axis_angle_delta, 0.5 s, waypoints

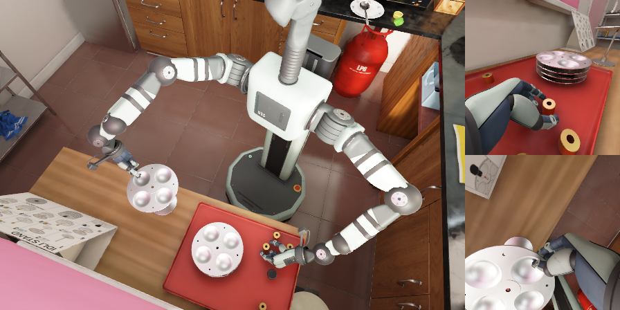R 588 -255 158, -3 82 -57, -15 -57 -81, 0, tips 13 34 104, 20 42 105, 5 43 104, -9 36 47. L 474 255 23, -11 -76 -64, -99 14 0, 24, tips 13 -14 104, 12 -65 106, 5 -37 62, -8 -34 56. Base. Camera 707 274 1049, -39 -30 -87, -62 78 0

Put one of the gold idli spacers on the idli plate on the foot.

right position: -0.1 0.2 -0.7; rotation: 0.98 -0.22 0.00 0.9; gripper: 0.0; thumb: 0.6 2.9 -1.6; index: -0.4 -1.3 -0.7; middle: -0.1 -1.7 -1.2; ring: 0.0 0.0 0.0
left position: -0.2 0.0 0.2; gripper: 1.4; thumb: 0.0 -0.7 0.0; index: 0.0 0.9 -0.1; middle: 0.0 0.0 0.0; ring: 0.0 0.0 0.1
base: 0.0 0.0 0.0
